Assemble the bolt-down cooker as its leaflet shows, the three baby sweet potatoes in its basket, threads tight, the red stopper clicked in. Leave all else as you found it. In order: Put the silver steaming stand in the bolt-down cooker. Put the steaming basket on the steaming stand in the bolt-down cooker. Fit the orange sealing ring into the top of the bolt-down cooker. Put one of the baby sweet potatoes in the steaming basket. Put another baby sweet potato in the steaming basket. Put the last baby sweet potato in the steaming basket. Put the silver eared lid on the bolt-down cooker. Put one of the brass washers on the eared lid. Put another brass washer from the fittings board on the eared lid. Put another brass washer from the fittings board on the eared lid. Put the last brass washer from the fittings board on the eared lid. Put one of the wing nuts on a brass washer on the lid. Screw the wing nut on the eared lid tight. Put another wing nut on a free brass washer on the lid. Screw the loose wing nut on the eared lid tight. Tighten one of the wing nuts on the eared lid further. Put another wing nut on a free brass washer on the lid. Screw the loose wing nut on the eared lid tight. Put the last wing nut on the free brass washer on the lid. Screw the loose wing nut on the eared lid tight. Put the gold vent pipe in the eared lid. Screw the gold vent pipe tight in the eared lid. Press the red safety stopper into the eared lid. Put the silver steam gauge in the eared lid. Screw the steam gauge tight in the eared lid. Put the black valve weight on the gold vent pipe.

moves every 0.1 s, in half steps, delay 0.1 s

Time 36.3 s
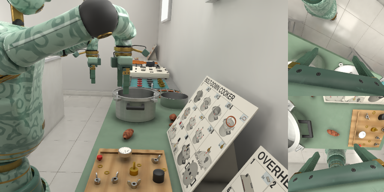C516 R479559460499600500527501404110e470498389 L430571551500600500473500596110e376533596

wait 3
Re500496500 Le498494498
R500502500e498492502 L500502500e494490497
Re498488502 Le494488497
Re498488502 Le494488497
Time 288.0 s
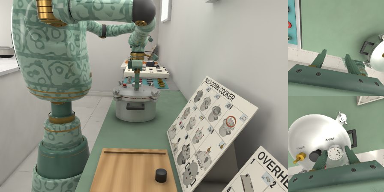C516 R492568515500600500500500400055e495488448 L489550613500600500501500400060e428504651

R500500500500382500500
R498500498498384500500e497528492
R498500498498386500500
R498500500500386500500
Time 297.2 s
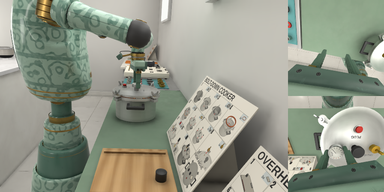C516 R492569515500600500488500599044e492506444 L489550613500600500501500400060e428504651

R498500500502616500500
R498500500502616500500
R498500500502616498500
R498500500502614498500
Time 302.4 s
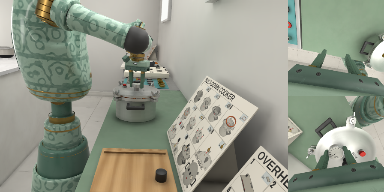C516 R492570515500600500409500540044e491511443 L489550613500600500501500400060e428505651

R498500500500614500500
R498500500500616500500e504484502
R498500500500616500500
R498500500500618500500
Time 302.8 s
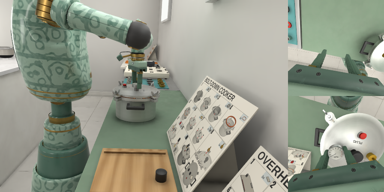C516 R492570515500600500464500593044e492507444 L489550613500600500501500400060e428505651

R498500500500618500500
R498500500500616498500
R498500500500616498500
R498500500502616500500e502486502
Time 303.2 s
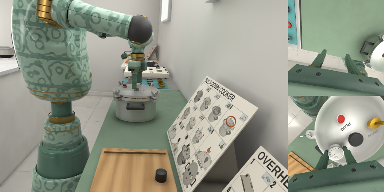C516 R491570515500600500551500586044e493502445 L489551613500600500501500400060e428505651

R498500500502616500500
R498500500502616498500
R498500502502618498500
R498500502502618498500
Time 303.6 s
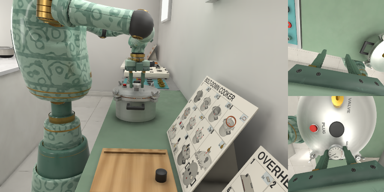C516 R491570515499600500599501515044e494498445 L489550613500600500501500400060e428505651

R500500500502616498500
R500500500500616498500
R500500500500622498490e503484506
R500500500502624498490
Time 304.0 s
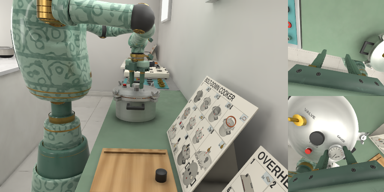C516 R491570515500600500576500435045e495493447 L489551613500600500501500400060e428505651

R498500500502622500490
R500500500500622500500
R502498500500622498500
R502498498500614498500
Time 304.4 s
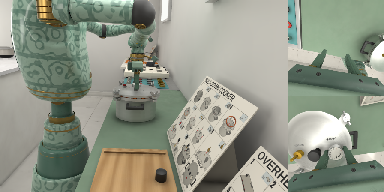C516 R491570515500600500496500400045e495489448 L489550613500600500501500400060e428505651

R500500500502572500500
R498500500502528500500
hold
hold
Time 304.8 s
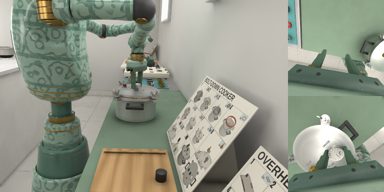C516 R491570515500600500446500416045e495486449 L489550613500600500501500400060e428505651

R500498500500504500514
R500498500500504500511
hold
R500500500
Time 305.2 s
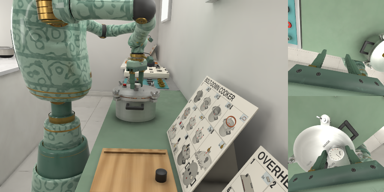C516 R491570515500600500446500416059e495486449 L489550613500600500501500400060e428505651

R500494498
R499464494
R502438482
R510450443500500500503
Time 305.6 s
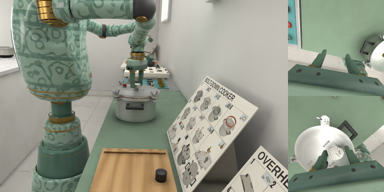C516 R491566515500600500445500417055e495483449 L489551613500600500501500400060e428505651

R517480403500498502497e475496398
R521508385
R521528381
R519536385498498500500
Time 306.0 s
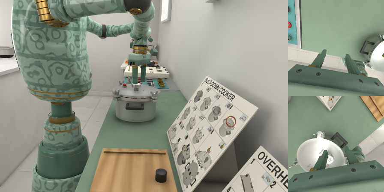C516 R495561497500600501445501416052e489480429 L489551613500600500501500400060e428505651

R520538387
R521540385498498500500
R522538387500498500497
R519540385500498500507
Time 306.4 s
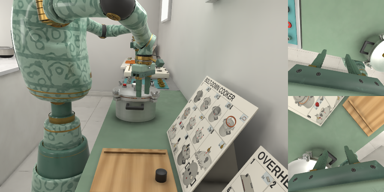C516 R499569471500600500447500416052e477486409 L489550613500600500501500400060e428505651

R519538385
R522538389498498498500
R522538389
R522538389500498500500
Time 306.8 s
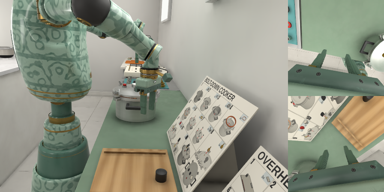C516 R503578446500600500448500415049e463491396 L489550613500600500501500400060e428505651

R522538387500498500496e466504480
R522536387500498498500e479504488
R522536389
R520538389498498498500
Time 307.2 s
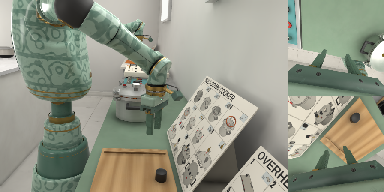C516 R508586421500600501449500414045e455493391 L489550613500600500501500400060e428504651

R520536393
R518530409500498500500
R515522432500498500503
R508512463
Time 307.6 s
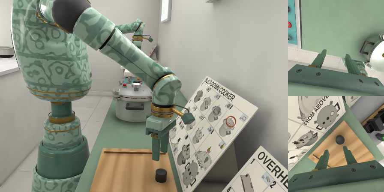C516 R512594397499600500450500413045e455496391 L489550613500600500501500400060e428505651

R503502490500500498496
R502498502
hold
hold
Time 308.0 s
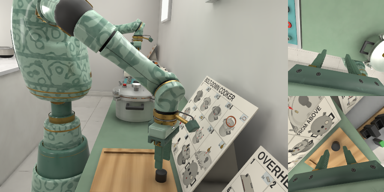C516 R513596392500600500451500413044e455497392 L489550613500600500501500400060e428505651

hold
hold
R496522504
R496546504
R496552502
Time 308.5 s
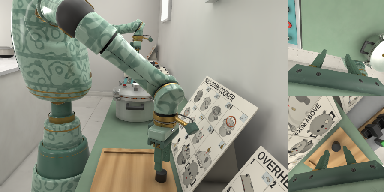C516 R512600393500600500451500413044e456498392 L489550613500600500501500400060e428504651

R498542502
R500524500
hold
hold
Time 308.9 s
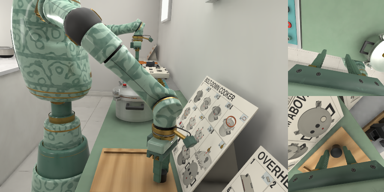C516 R512607393500600500451500413044e460503395 L489550613500600500501500400060e428505651

R498498500498500500460
R498500500498500500460
R500500500500500500464
hold
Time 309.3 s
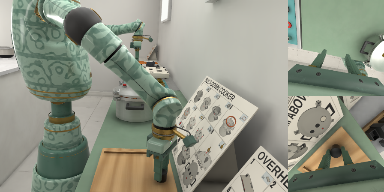C516 R512607393500600500451500413033e460503395 L489550613500600500501500400060e428505651

hold
hold
R496472521
R493444545e482462480
R486440576e484460484
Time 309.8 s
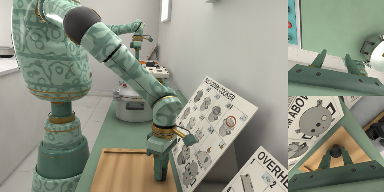C516 R512605395500600500451500413032e459502394 L489551613500600500501500400060e428505651

R481448603e495470492
R482454613
R483454615
R480452613
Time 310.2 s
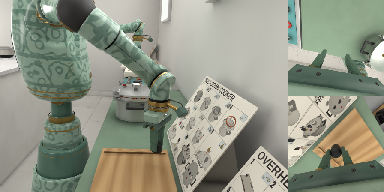C516 R509593415500600500451500413032e457495392 L489551613500600500501500400060e428505651

R481452615
R483454615
R483454615
R483454615e553480540
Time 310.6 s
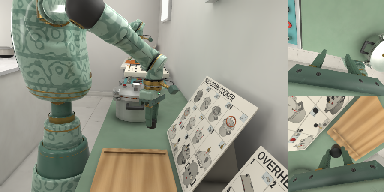C516 R506583440500600500451500413032e463492396 L489550613500600500501500400060e428505651

R482454613e560478554
R481452615e561474560
R482454611
R482456611500500500500
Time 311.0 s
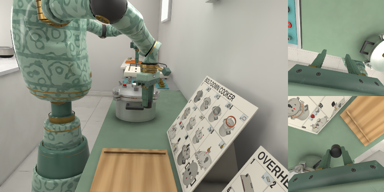C516 R503573466500600500451500413032e475487407 L489550613500600500501500400060e428505651

R482454613
R482454613500498500500
R482456613500496500500
R483462615502488500500
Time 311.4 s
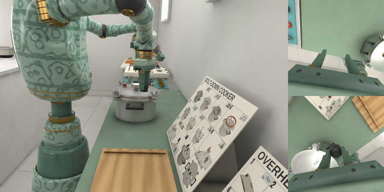C516 R500564488500600499451500413032e488481425 L489550613500600500501500400060e428505651

R481470617502478500500
R481480619500470500500
R481488621500466500500
R483490621502466500500
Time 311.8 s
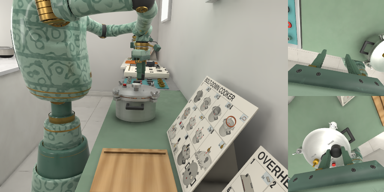C516 R496557517500600499465499406032e495477450 L489550613500600500501500400060e428505651

R483490617502466500500
R485492596502470500500
R488494574502478500500
R494496541502488500500
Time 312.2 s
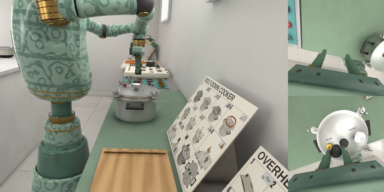C516 R492555542500600499489499401032e494479473 L489551613500600500501500400060e428505651

hold
hold
hold
hold
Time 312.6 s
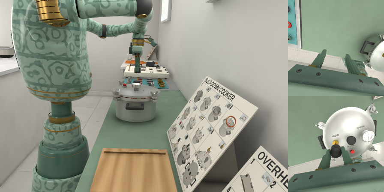C516 R491554547500600500494500400032e493480478 L489550613500600500501500400060e428505651

hold
R500516500
R502532502
R502532502
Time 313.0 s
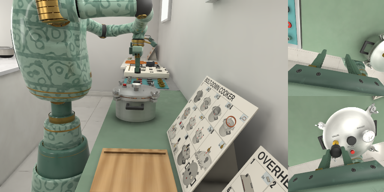C516 R491556547500600500494500400032e493481478 L489550613500600500501500400060e428505651

R500526500
R498520500
R498514500
hold
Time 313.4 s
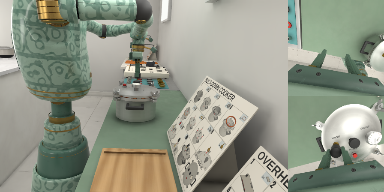C516 R492562547500600499494499400032e493485479 L489550613500600500501500400060e428505651

hold
hold
R500506500
R500512500
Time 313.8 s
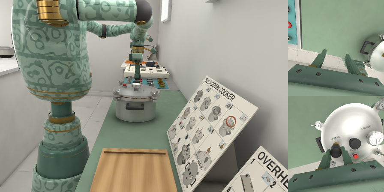C516 R492563547500600500494500400032e493486479 L489550613500600500501500400060e428505651

R502516500
R502514500
R500508500
R500504500502500500514
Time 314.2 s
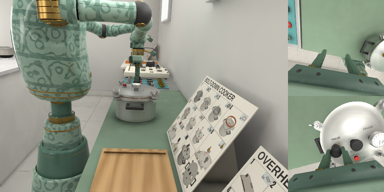C516 R492566547500600499494499400032e493488480 L489550613500600500501500400060e428505651

R500504500502500500512
hold
hold
hold
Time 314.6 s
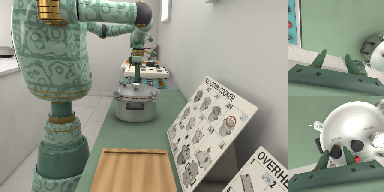C516 R492567547500600500494500400044e493488479 L489551613500600500501500400060e428505651

R500500500
hold
hold
hold
R498460496500498500500
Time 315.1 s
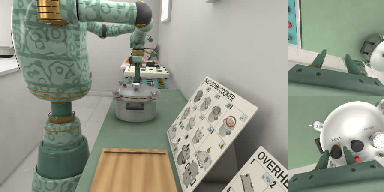C516 R492567547500600500494500400044e493488479 L489551613500600500501500400060e428505651

R494426485498494500511
R486428445498478500500e510454441
R475444406500462500516e512466406
R471458384500464500500e508474386
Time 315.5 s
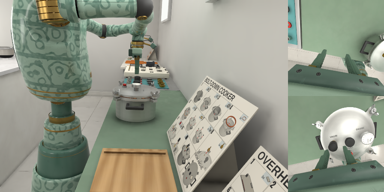C516 R490555542500600500502500400044e494480473 L489551613500600500501500400060e428505651

R470466379498476502500
R468468377496488502500
R468468379
R468470379
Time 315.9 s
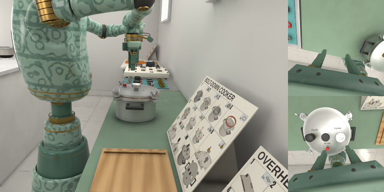C516 R484547517501600501521501402060e494474447 L489550613500600500501500400060e428505651

R469470381
R473474398
R477480422
R487490457
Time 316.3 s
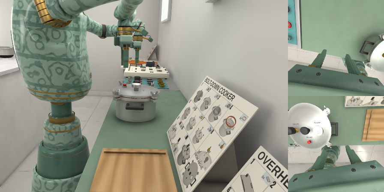C516 R477541492501600501521501402060e484470422 L489550613500600500501500400060e428505651

R496498486
hold
hold
R498498498
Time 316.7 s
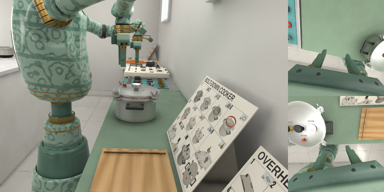C516 R476540487500600500521500402060e481470417 L489551613500600500501500400060e428505651

hold
hold
hold
hold
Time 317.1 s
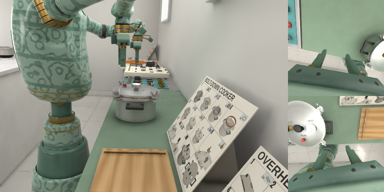C516 R476539487500600500521500402060e481469417 L489550613500600500501500400060e428505651

hold
hold
hold
hold
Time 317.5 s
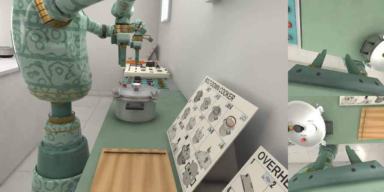C516 R476539487500600500521500402060e481469417 L489550613500600500501500400060e428505651

hold
